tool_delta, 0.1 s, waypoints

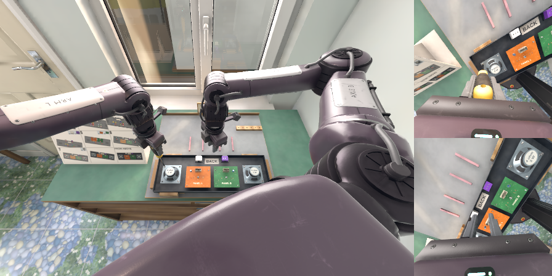R 24 556 343, -1 100 0, 50 0 -87, 25. L -200 538 316, 0 100 0, 81 0 -59, 32. Base. Head -30 55. Camera 732, 0 82 57, 100 0 0

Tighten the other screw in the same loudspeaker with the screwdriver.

R500500500 L500501502500500602469 B500500500 E499500
